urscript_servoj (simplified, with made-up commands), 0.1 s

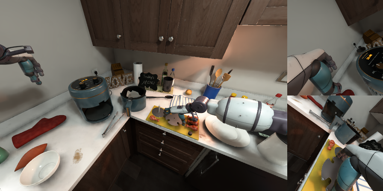R joints 84 64 -93 109 79 -36 -13, 638 -237 951, 10 -3 -99, 56 83 3, 119, tips 23 -16 150, 30 134 151, 5 137 151. L joints 16 108 4 120 62 -66 72, 600 549 1330, 21 13 -97, -82 -51 -25, 49, tips 22 -23 153, 30 -93 154, 6 -93 154. Torso joints 550. Base. Head 0 36. Camera 140 0 1546, 81 0 -59, 0 -100 0
right: servoj([1.4669, 1.1118, -1.6213, 1.8951, 1.3797, -0.6312, -0.2184])
right: rq_move(0)
right: set_thumb([0.023, -0.016, 0.150])
right: set_index([0.030, 0.134, 0.151])
right: set_middle([0.005, 0.137, 0.151])
left: servoj([0.2744, 1.8917, 0.0612, 2.0886, 1.0749, -1.1557, 1.2651])
left: rq_move(149)
left: set_thumb([0.022, -0.023, 0.153])
left: set_index([0.030, -0.093, 0.154])
left: set_middle([0.006, -0.093, 0.154])
set_torso([0.550])
set_base([0.000, 0.000, 0.0000])
set_head([0.0007, 0.6281])

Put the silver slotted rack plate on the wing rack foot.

right: servoj([1.4946, 1.1156, -1.5999, 1.9068, 1.4154, -0.6796, -0.2203])
right: rq_move(6)
right: set_thumb([0.021, -0.009, 0.151])
right: set_index([0.030, 0.126, 0.154])
right: set_middle([0.006, 0.131, 0.152])
left: servoj([0.2725, 1.8916, 0.0615, 2.0880, 1.0745, -1.1550, 1.2652])
left: rq_move(150)
left: set_middle([0.006, -0.093, 0.155])
set_base([0.000, 0.000, 0.0001])
